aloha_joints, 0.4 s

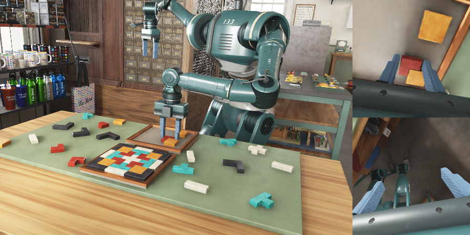R joints -18 121 29 132 -63 76 -129, 316 -271 276, 0 0 -100, 0 -100 0, 110. L joints 47 39 -60 101 -122 96 90, 443 189 39, 1 1 -100, -62 78 0, 44. Torso joints 439. Base. Camera 927 1046 403, -49 -82 -29, -87 49 5
[0.820, 0.679, -1.044, 1.755, -2.133, 1.669, 1.565, 0.40, -0.314, 2.117, 0.498, 2.306, -1.095, 1.322, -2.245, 1.00, 0.439, 0.000, 0.000, 0.000]

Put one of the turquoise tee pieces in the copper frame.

[0.828, 0.684, -1.037, 1.770, -2.123, 1.685, 1.574, 0.49, -0.314, 2.117, 0.498, 2.307, -1.095, 1.322, -2.244, 1.00, 0.439, 0.000, 0.000, 0.000]
